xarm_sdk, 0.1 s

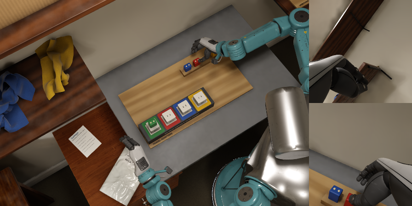R 574 -233 955, 30 30 -91, 88 -47 13, 37, tips 15 21 124, 21 73 126, 4 72 126. L 565 302 1143, 89 -25 -37, -32 23 -92, 0, tips 14 -41 123, 22 -50 126, 4 -50 125. Base. Camera 214 528 2421, 25 -29 -92, -83 -56 -4
right.set_servo_cartesian([574.4, -233.0, 954.9, 171.8, -23.8, 65.3])
right.set_gripper_position(323)
right.move_thumb(15.2, 21.1, 124.5)
right.move_index(20.6, 72.8, 125.9)
right.move_middle(3.7, 72.4, 125.6)
left.set_servo_cartesian([564.5, 302.2, 1143.2, -112.1, 7.1, -108.8])
left.set_gripper_position(0)
left.move_thumb(14.1, -41.4, 123.4)
left.move_index(21.9, -50.2, 125.6)
left.move_middle(4.2, -49.9, 125.2)
base.move(0.0, 0.0, 0.0)

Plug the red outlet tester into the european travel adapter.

right.set_servo_cartesian([572.5, -231.5, 929.1, 172.1, -24.0, 64.7])
right.set_gripper_position(335)
right.move_thumb(15.3, 21.0, 124.5)
right.move_index(20.6, 72.7, 125.9)
right.move_middle(3.3, 72.9, 125.6)
left.set_servo_cartesian([564.7, 302.1, 1143.0, -112.1, 7.1, -108.7])
left.move_thumb(15.0, -44.2, 122.9)
left.move_index(21.6, -48.0, 124.4)
left.move_middle(4.4, -49.6, 125.1)
base.move(0.0, 0.1, 0.0)
